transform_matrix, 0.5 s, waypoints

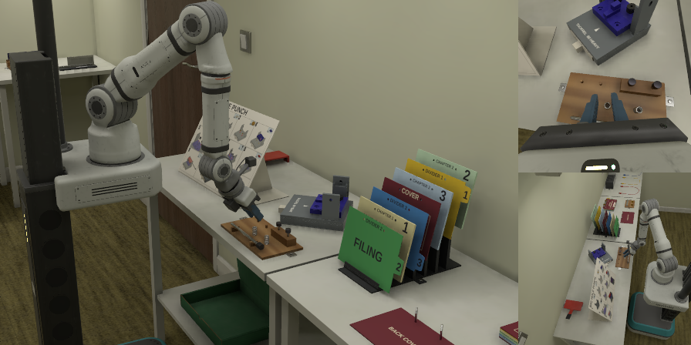R 385 -250 69, 59 17 -79, 27 -96 0, 24. Base. Camera -389 -1879 850, 41 85 -34, 90 -43 0
matrix: 0.757 0.272 0.594 0.385 0.214 -0.962 0.168 -0.250 0.617 0.000 -0.787 0.069; gripper: 0.024
base: 0.000 0.000 0.000

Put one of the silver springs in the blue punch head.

matrix: 0.757 0.273 0.594 0.383 0.215 -0.962 0.168 -0.255 0.618 0.000 -0.786 0.035
